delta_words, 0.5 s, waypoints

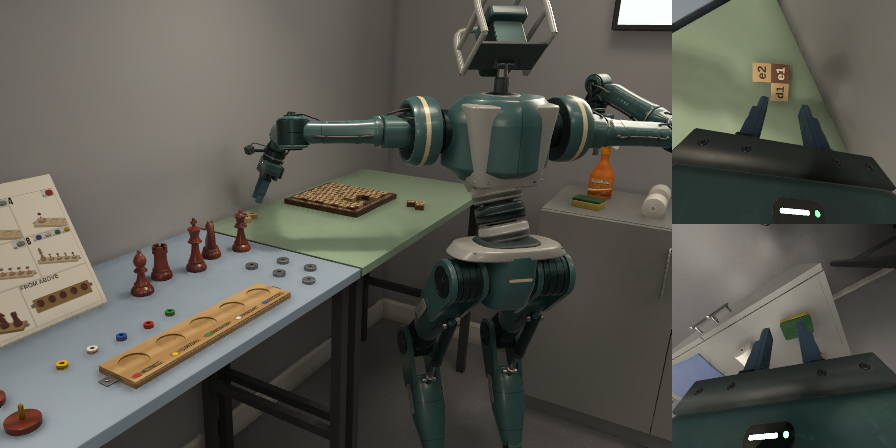R 818 360 1912, 1 100 1, -66 0 75, 34. L -236 506 1817, -36 93 -10, -29 -1 96, 43. Base. Camera 1373, 1 31 95, 100 -2 0

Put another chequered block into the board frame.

R right 0 L left 18 down 6 near 12 tipnear 1 ccw 10 tipleft 1 B500500500
